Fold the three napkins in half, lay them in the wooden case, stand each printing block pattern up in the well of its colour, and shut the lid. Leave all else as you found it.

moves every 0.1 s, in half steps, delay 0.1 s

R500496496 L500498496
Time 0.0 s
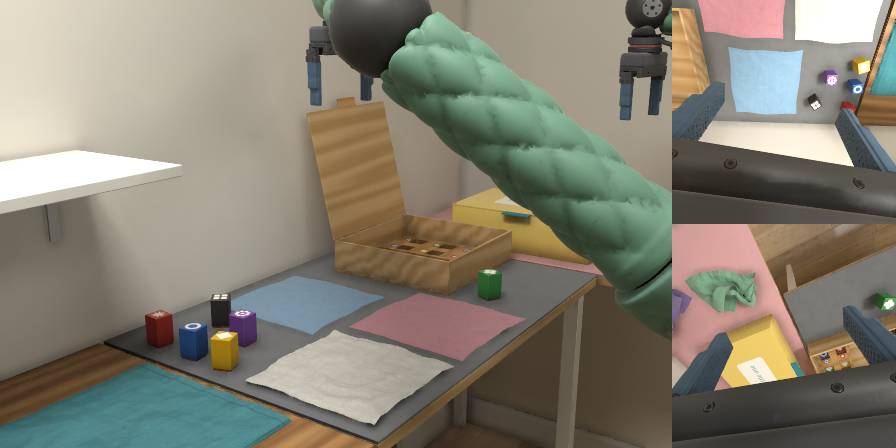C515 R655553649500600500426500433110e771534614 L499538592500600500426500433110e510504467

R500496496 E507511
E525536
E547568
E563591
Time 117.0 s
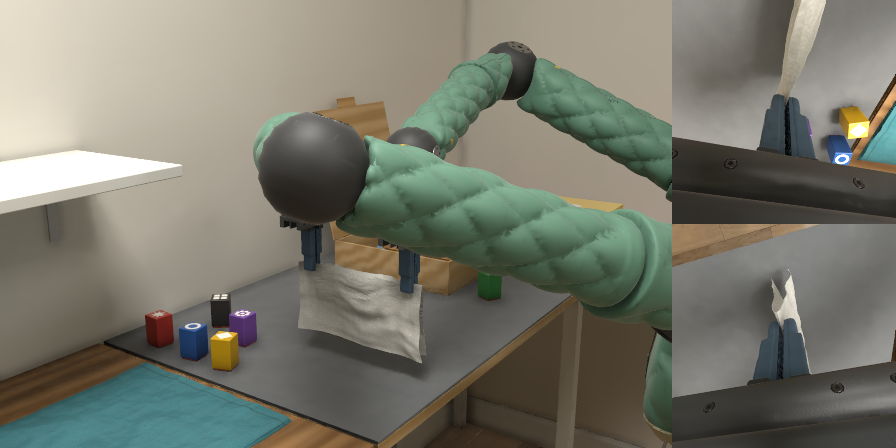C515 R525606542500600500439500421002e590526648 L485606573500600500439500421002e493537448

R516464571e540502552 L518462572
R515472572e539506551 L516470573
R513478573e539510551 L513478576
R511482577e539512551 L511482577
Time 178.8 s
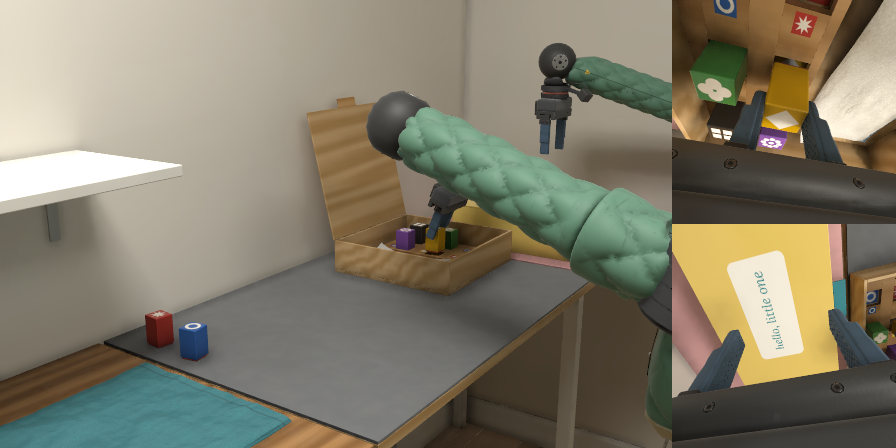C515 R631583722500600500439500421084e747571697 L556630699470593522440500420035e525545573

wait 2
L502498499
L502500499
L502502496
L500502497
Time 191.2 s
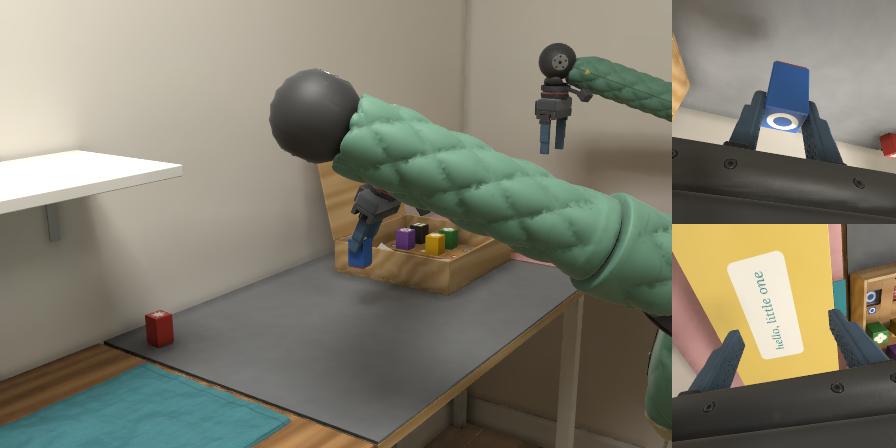C515 R631583722500600500439500421084e747571697 L509613619465591523445500416035e491531486

L574492570500502500500
L572494568500504500500
L571494569e527494601
L568496569e529496601
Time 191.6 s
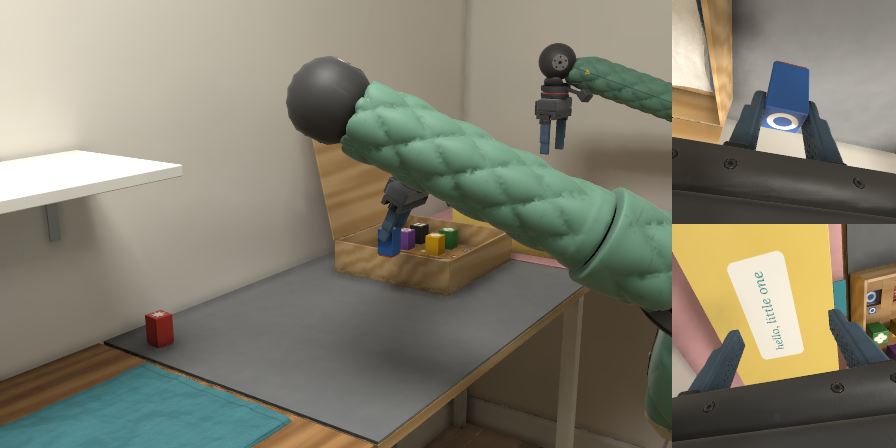C515 R631583722500600500439500421084e747571697 L526612636465591523444500417035e497528511

L569496570500502500500e531500600
L573498575e533506603
L572500578502504499500e539508604
L576500580
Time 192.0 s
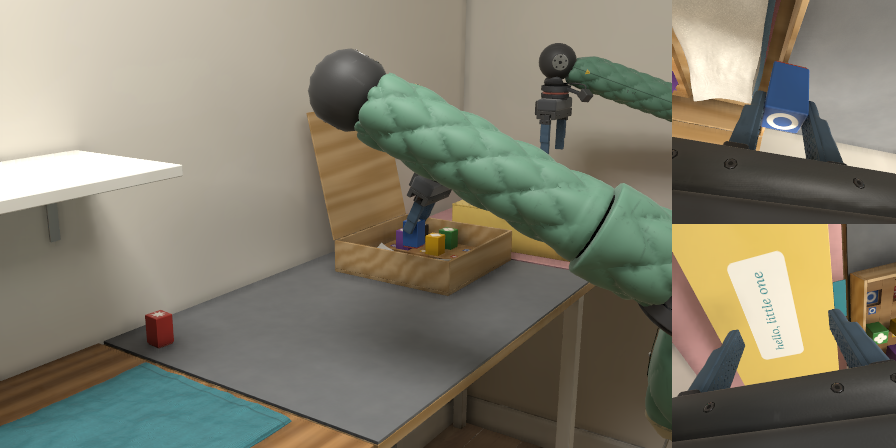C515 R631583722500600500439500421084e747571697 L539612650466591523443499418035e502527525

L576498580
L574500580501502502500
L572502578
L570502575e556518593
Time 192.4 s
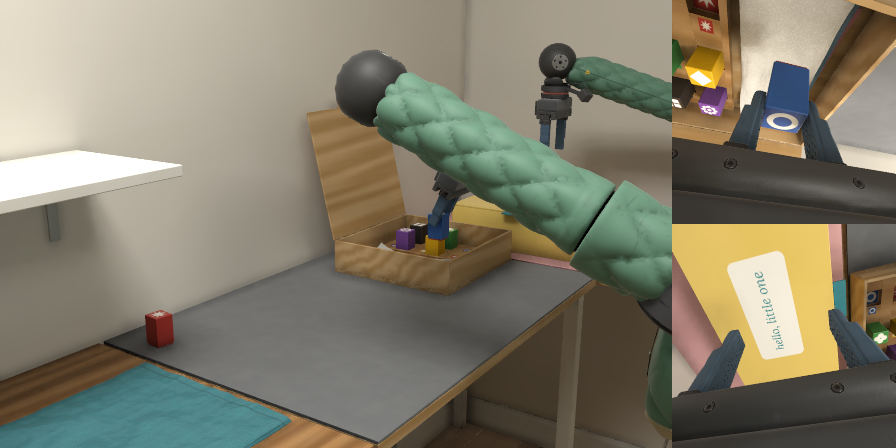C515 R631583722500600500439500421084e747571697 L554613667466591524441500419035e512528545

L569502573502502499500e557520587
L562502568e555524581
L559504563e553526575
L550502555501502502500
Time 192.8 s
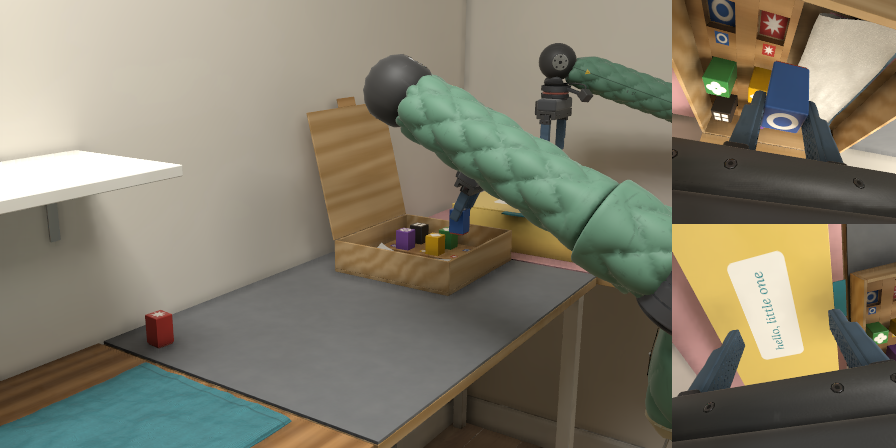C515 R631583722500600500439500421084e747571697 L568614683466591525441500419035e523530562

L546504550
L538506539502502499500
L532506531502502499500
L524510525
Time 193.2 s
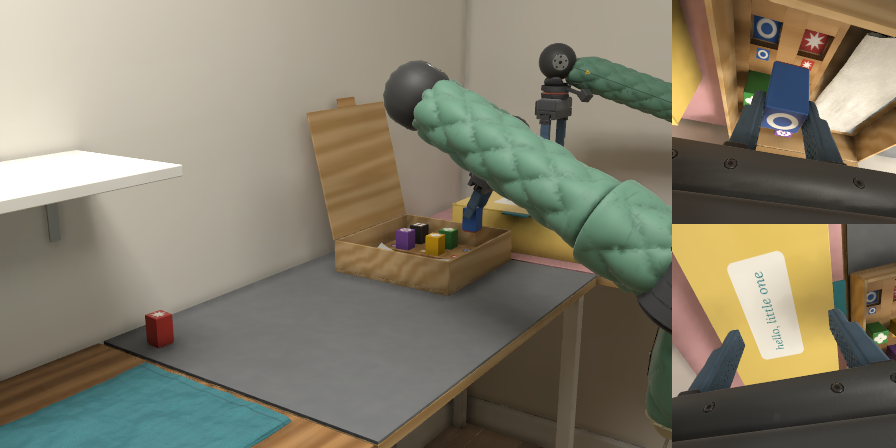C515 R631583722500600500439500421084e747571697 L578616694467591525440500420035e533534574

L520516520
L515524516
L513528513
L512528509
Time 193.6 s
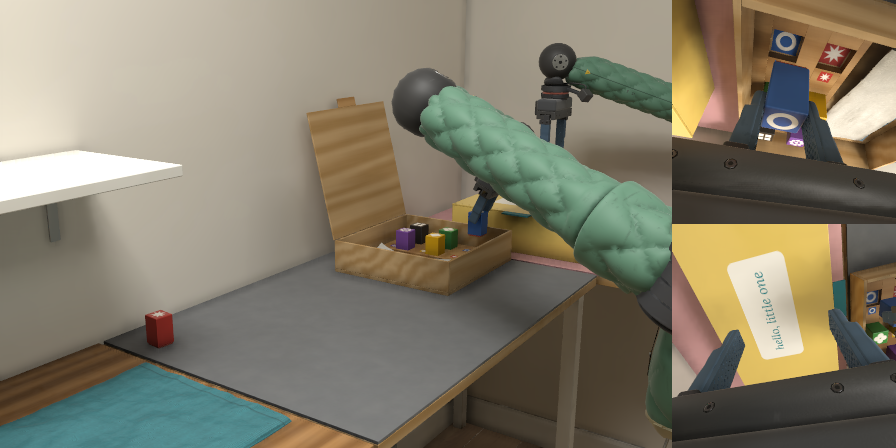C515 R631583722500600500439500421084e747571697 L581622698467591526440500420035e536537579

L506520505
L503508500
hold
hold
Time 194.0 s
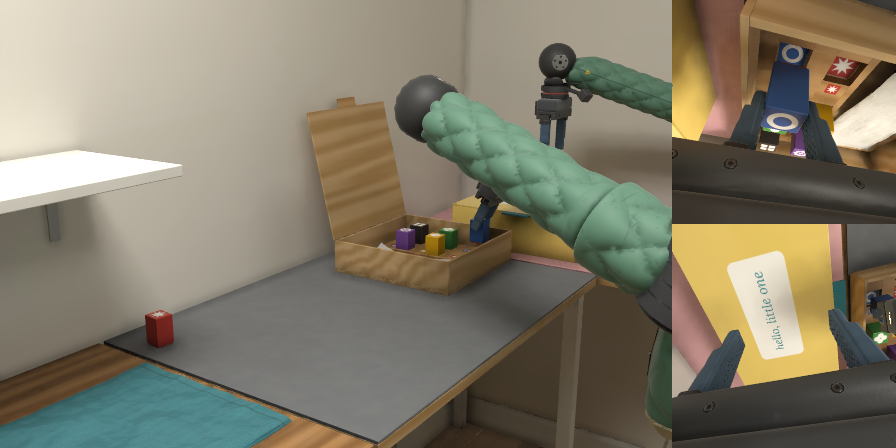C515 R631583722500600500439500421084e747571697 L582625699467591526440500420035e537539581

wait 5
L499494496
hold
L500496497
hold
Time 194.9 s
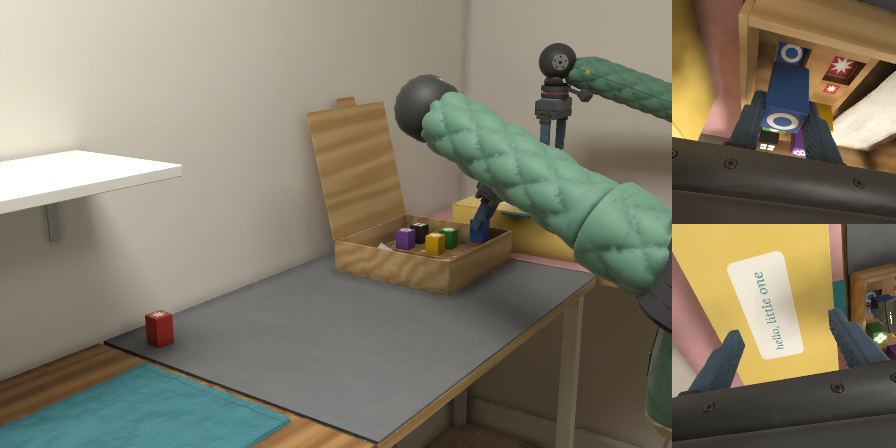C515 R631583722500600500439500421084e747571697 L582625699467591526440500420035e537539580

L500500497
L500504497
L502510496
L502514496
L500514497
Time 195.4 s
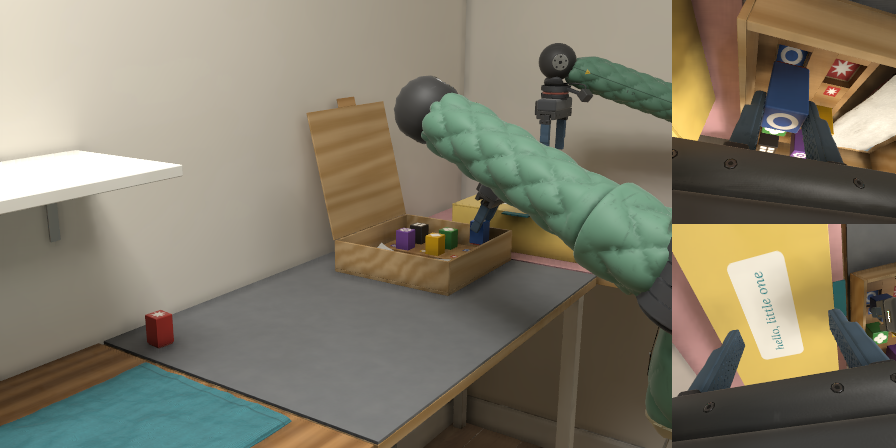C515 R631583722500600500439500421084e747571697 L582626699467591526440500420035e537540581

L500514497
L500512497
L500510497
L500506497
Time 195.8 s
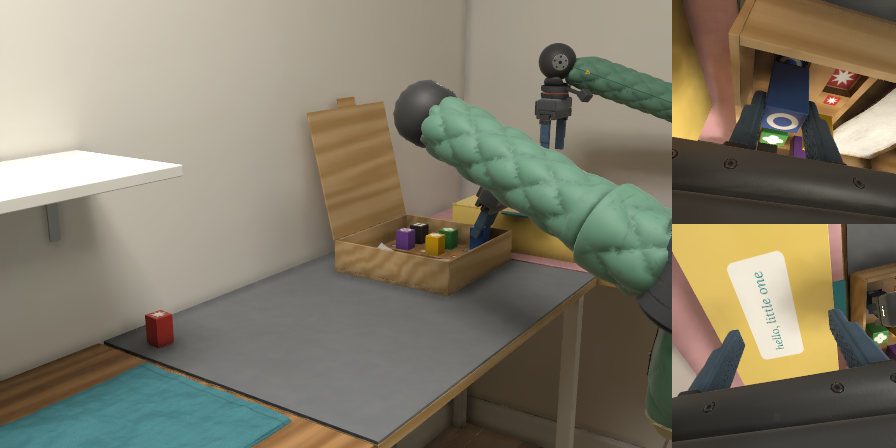C515 R631583722500600500439500421084e747571697 L582630699467591526440500420035e537542582

L500504497
L500504497
L500506497
L500506497
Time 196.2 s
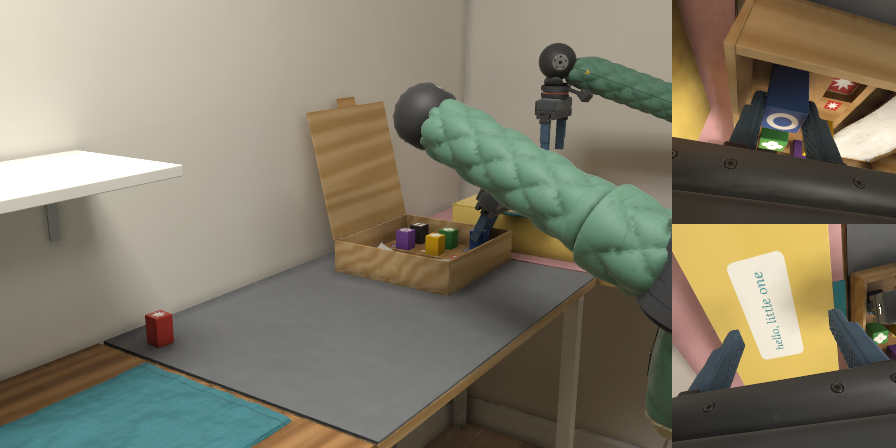C515 R631583722500600500439500421084e747571697 L582632699467591526440500420035e537543582

L500506497
L500504497
L500502497
L500500497
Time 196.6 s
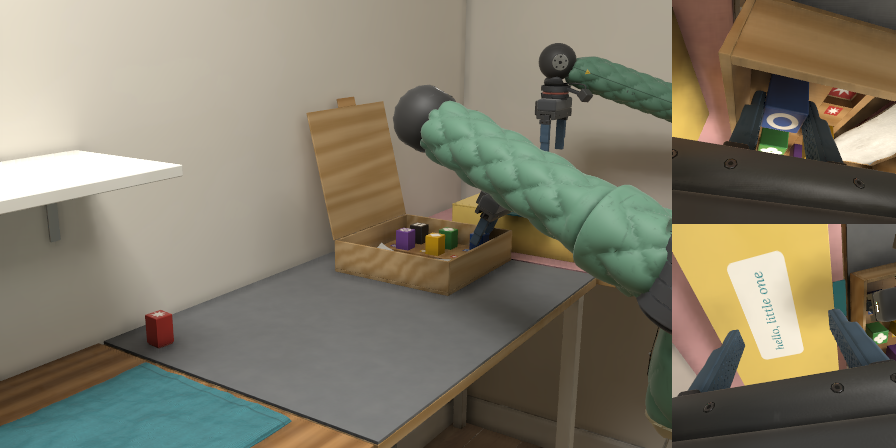C515 R631583722500600500439500421084e747571697 L582634699467591526440500420035e537544582

hold
hold
L500496497500500500510
L500496497500500500505
hold
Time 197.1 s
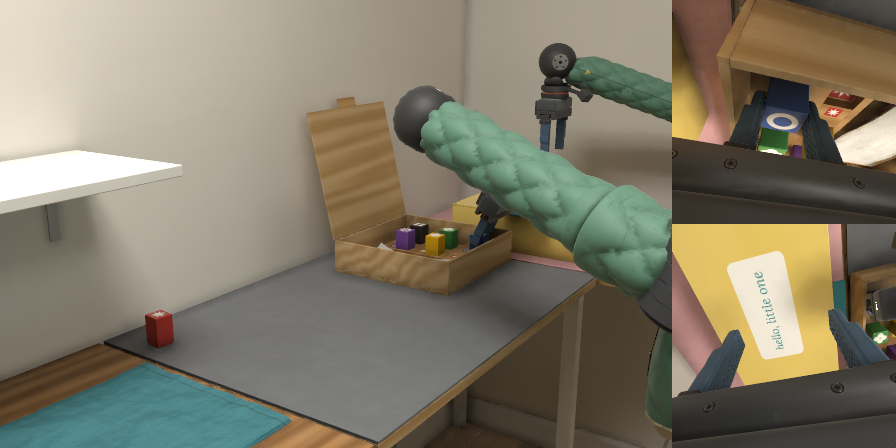C515 R631583722500600500439500421084e747571697 L582634699467591526440500420038e537544582

hold
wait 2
L502482496
L504466495
L502454493
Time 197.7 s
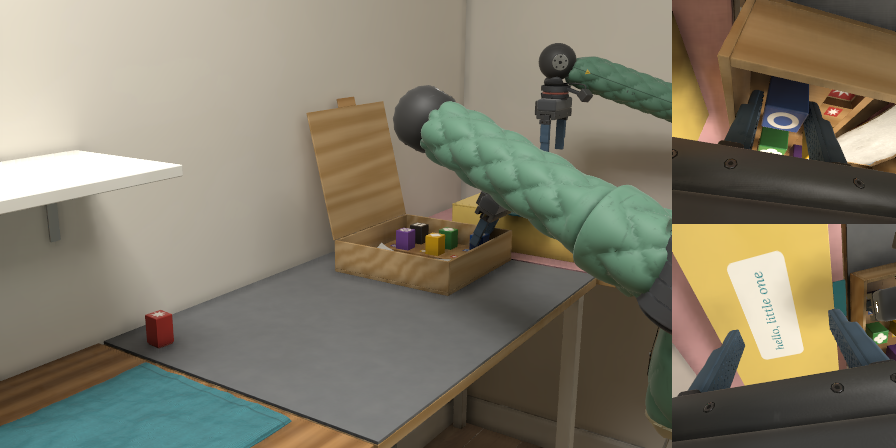C515 R631583722500600500439500421084e747571697 L582633699467591526440500420040e537544582

L500452493
L491452484e500480490
L477458470501500502505e487480480
L457458450e466480463
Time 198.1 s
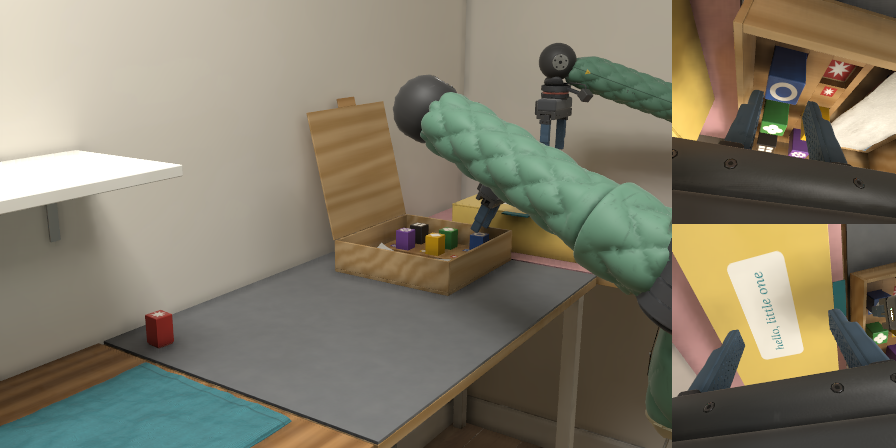C515 R631583722500600500439500421084e747571697 L582624698467591526439500420040e536538579

L443462435501500502508e453482448
L434470427e447484440
L433480425e448488439
L435488429501500502500
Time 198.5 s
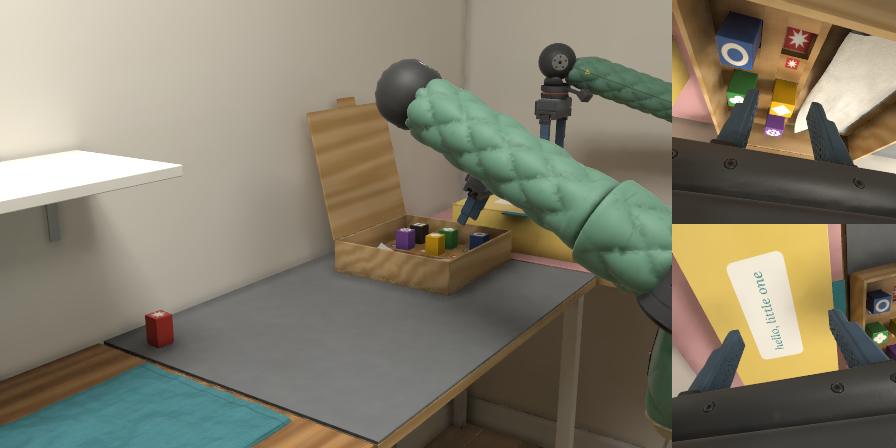C515 R631583722500600500439500421084e746571697 L571617686466590527439500420048e527531567

L438494432
L439498433500502503500
L434498430500502503503
L433498426502500503500
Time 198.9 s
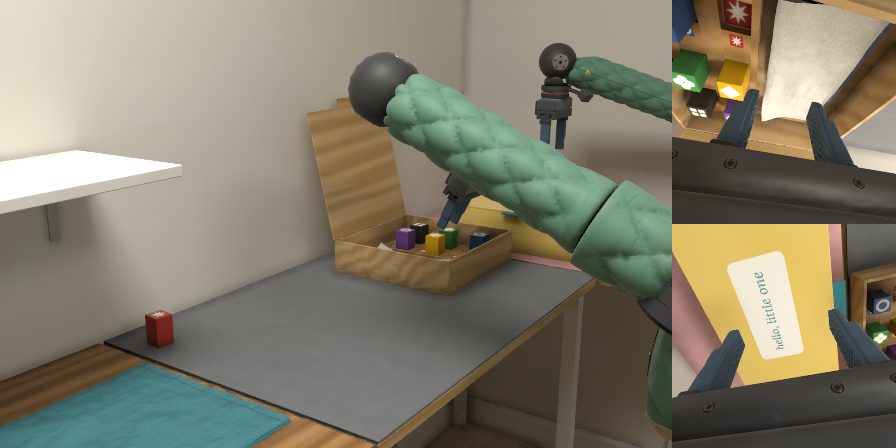C515 R631583722500600500439500421084e747571697 L558616672465589528439500421048e515529552

L429498424e455502428
L428500422501500502500e458502426
L429500424502500503500e460506425
L425500422e458512419
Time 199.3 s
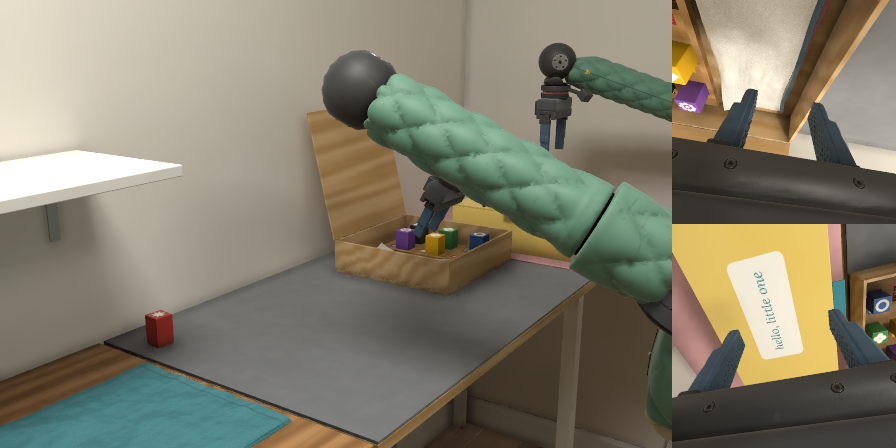C515 R631583722500600500439500421084e747571697 L543616656463588529438501421051e506527534

L424500420502502503500e463508415
L421502420e464512414
L421500420501500504503
L422502421501500504500
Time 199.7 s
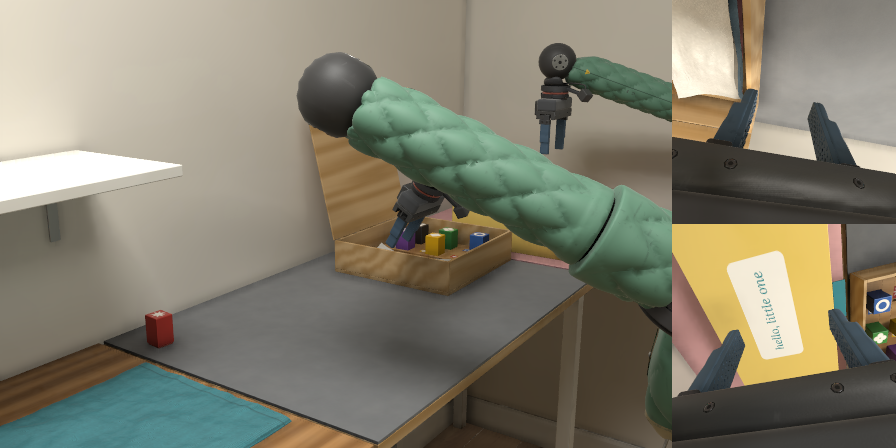C515 R631583722500600500439500421084e747571697 L526617640462587531438501422051e497528513

L422502421502500503500
L418502419502500503500e477522404
L418502419502500503500e483520405
L420502422502500503500e485524408
